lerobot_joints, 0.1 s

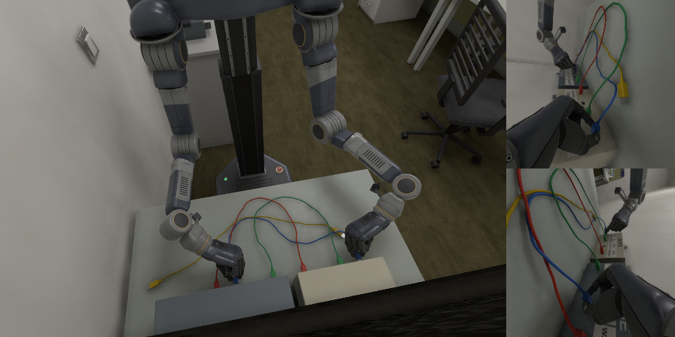R joints 11 27 -8 68 51 -65 -116, 619 -133 56, 65 4 -76, 1 100 5, 3, tips 15 34 124, 16 60 125, 7 45 64, -10 42 57, -22 42 52. L joints 18 35 7 57 51 -81 -136, 621 240 59, 66 -10 -74, 9 99 -5, 2, tips 17 -34 124, 17 -59 125, 7 -45 63, -11 -43 56, -22 -42 51. Torso joints 627. Base. Camera 739 -53 812, -53 4 -84, 17 98 -6
{"right_j1.pos": 11.0, "right_j2.pos": 27.0, "right_j3.pos": -7.6, "right_j4.pos": 68.4, "right_j5.pos": 50.8, "right_j6.pos": -64.7, "right_j7.pos": -115.8, "right_grip.pos": 3, "right_thumb_x.pos": 14.9, "right_thumb_y.pos": 34.2, "right_thumb_z.pos": 123.7, "right_index_x.pos": 15.6, "right_index_y.pos": 60.0, "right_index_z.pos": 124.9, "right_middle_x.pos": 6.6, "right_middle_y.pos": 44.7, "right_middle_z.pos": 63.8, "right_ring_x.pos": -10.0, "right_ring_y.pos": 41.6, "right_ring_z.pos": 56.9, "right_little_x.pos": -21.7, "right_little_y.pos": 41.6, "right_little_z.pos": 51.6, "left_j1.pos": 17.6, "left_j2.pos": 34.6, "left_j3.pos": 6.5, "left_j4.pos": 57.3, "left_j5.pos": 51.4, "left_j6.pos": -81.0, "left_j7.pos": -135.6, "left_grip.pos": 3, "left_thumb_x.pos": 16.8, "left_thumb_y.pos": -34.3, "left_thumb_z.pos": 124.2, "left_index_x.pos": 17.0, "left_index_y.pos": -58.8, "left_index_z.pos": 125.1, "left_middle_x.pos": 6.6, "left_middle_y.pos": -44.7, "left_middle_z.pos": 63.2, "left_ring_x.pos": -10.6, "left_ring_y.pos": -43.0, "left_ring_z.pos": 56.2, "left_little_x.pos": -22.0, "left_little_y.pos": -41.6, "left_little_z.pos": 51.3, "t1.pos": 626.5, "forward.pos": 0.0, "left.pos": 0.0, "turn_left.pos": 0.0}

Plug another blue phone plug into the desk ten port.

{"right_j1.pos": 10.8, "right_j2.pos": 27.8, "right_j3.pos": -7.5, "right_j4.pos": 67.4, "right_j5.pos": 50.9, "right_j6.pos": -64.4, "right_j7.pos": -116.0, "right_grip.pos": 0, "right_thumb_x.pos": 15.0, "right_thumb_y.pos": 40.9, "right_thumb_z.pos": 121.7, "right_index_x.pos": 16.2, "right_index_y.pos": 54.1, "right_index_z.pos": 123.1, "right_middle_x.pos": 6.6, "right_middle_y.pos": 44.7, "right_middle_z.pos": 63.8, "right_ring_x.pos": -10.4, "right_ring_y.pos": 41.1, "right_ring_z.pos": 57.6, "right_little_x.pos": -21.4, "right_little_y.pos": 41.7, "right_little_z.pos": 51.5, "left_j1.pos": 17.5, "left_j2.pos": 35.4, "left_j3.pos": 6.5, "left_j4.pos": 55.9, "left_j5.pos": 51.4, "left_j6.pos": -80.5, "left_j7.pos": -135.9, "left_grip.pos": 0, "left_thumb_x.pos": 19.5, "left_thumb_y.pos": -51.4, "left_thumb_z.pos": 118.1, "left_index_x.pos": 19.0, "left_index_y.pos": -42.7, "left_index_z.pos": 118.7, "left_middle_x.pos": 6.6, "left_middle_y.pos": -44.7, "left_middle_z.pos": 63.1, "left_ring_x.pos": -10.8, "left_ring_y.pos": -43.3, "left_ring_z.pos": 56.1, "left_little_x.pos": -21.4, "left_little_y.pos": -41.1, "left_little_z.pos": 51.6, "t1.pos": 626.5, "forward.pos": 0.1, "left.pos": 0.0, "turn_left.pos": 0.0}
